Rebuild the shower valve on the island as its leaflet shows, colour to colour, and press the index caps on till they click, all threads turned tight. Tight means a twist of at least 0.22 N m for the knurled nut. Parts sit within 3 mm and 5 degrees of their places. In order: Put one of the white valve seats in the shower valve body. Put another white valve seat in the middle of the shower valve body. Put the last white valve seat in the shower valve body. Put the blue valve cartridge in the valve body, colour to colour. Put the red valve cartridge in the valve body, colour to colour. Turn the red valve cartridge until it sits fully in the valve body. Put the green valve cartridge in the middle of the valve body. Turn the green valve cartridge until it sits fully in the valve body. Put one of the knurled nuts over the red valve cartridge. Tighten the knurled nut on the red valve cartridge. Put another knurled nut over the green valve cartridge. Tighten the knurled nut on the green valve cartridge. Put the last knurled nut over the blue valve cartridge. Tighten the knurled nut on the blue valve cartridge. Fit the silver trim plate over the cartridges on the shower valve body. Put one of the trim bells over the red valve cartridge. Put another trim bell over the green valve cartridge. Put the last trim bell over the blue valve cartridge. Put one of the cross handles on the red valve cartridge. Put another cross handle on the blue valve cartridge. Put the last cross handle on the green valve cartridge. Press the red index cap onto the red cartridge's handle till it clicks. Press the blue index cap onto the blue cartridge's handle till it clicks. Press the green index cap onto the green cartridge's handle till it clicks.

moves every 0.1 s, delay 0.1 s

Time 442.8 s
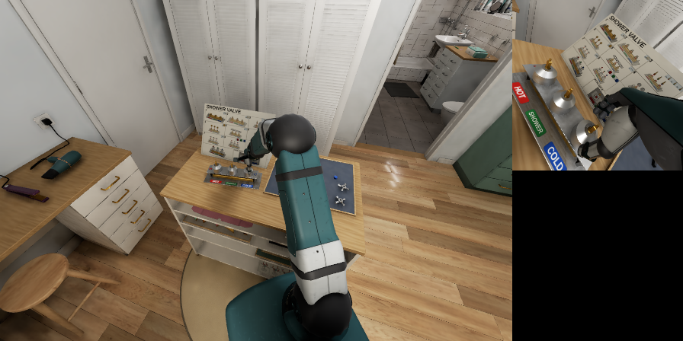C545 R490665420493600500484498599061t515508625i524584625m506585626e518559330 E484546

R498478503
R499489502
hold
R499502502
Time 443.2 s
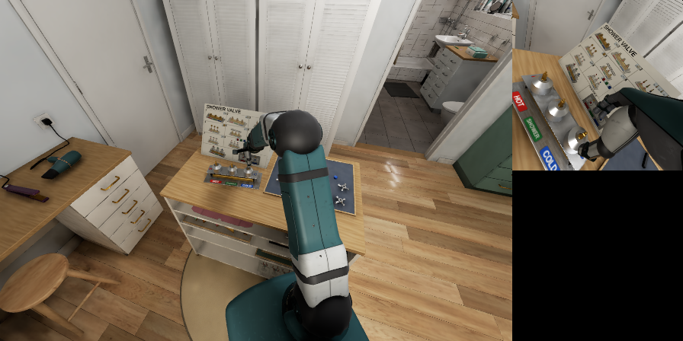C545 R490658420493600500484499599061t515509625i524584625m506585626e518557328 E484546

hold
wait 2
Ri500501500m500499499
Rt500495500i498507501m499488496
Rt500488500i495514500m499469480
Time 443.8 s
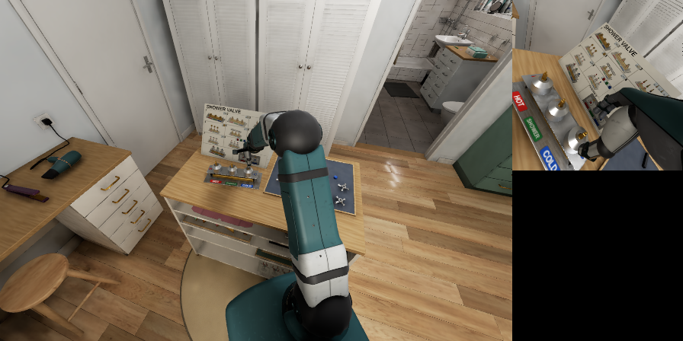C545 R489658420493600500484499599061t515508625i523586626m506581624e518557328 E484546

Rt500482499i494518499m499464462
Rt500484498i494513498m501473459
Rt500490498i498507498m500491472
Ri497502499m501497489
